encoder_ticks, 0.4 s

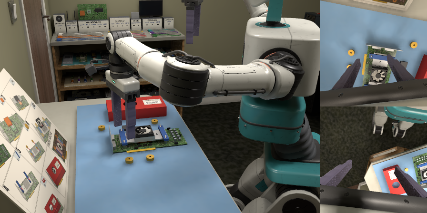R joints 145 38 -106 106 -44 98 -115, 339 -156 1126, 0 0 -100, 0 100 0, 128. L joints 106 52 -98 101 -80 92 94, 464 263 932, 0 0 -100, 72 -70 0, 79. Torso joints 298. Base. Camera 137 1061 1393, 24 -88 -41, -97 -26 0
3702,2480,838,3253,1548,3160,737,128,3252,2641,929,3198,1138,3097,3122,79,298,0,0,2048

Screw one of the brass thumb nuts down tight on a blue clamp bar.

3702,2479,838,3251,1548,3161,736,128,3290,2780,889,3271,1130,3106,3539,32,297,0,0,2048
